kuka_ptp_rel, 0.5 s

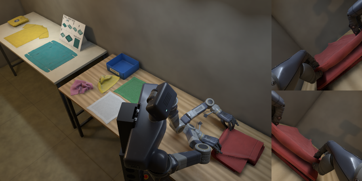R joints -42 71 -111 54 26 -106 125, 447 171 866, 55 -20 -81, 77 -25 59, 5, tips 13 28 123, 21 48 125, 8 48 126, -13 47 122, -28 87 110. L joints 46 26 -3 70 73 -81 -83, 541 356 865, 48 -33 -81, -64 49 -59, 3, tips 18 -30 124, 20 -49 125, 2 -48 126, -12 -47 122, -27 -88 110. Torso joints 576. Base. Camera 147 -784 2305, -18 70 -69, 98 19 -6

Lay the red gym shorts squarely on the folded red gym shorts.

R: PTP_REL {A1 -3.08, A2 -1.46, A3 0.28, A4 -2.47, A5 -0.56, A6 -1.01, A7 0.76}
R: GRIP(0.0)
L: PTP_REL {A1 1.61, A2 -1.19, A3 1.19, A4 -0.46, A5 1.40, A6 -1.94, A7 -2.52}
L: GRIP(0.0)
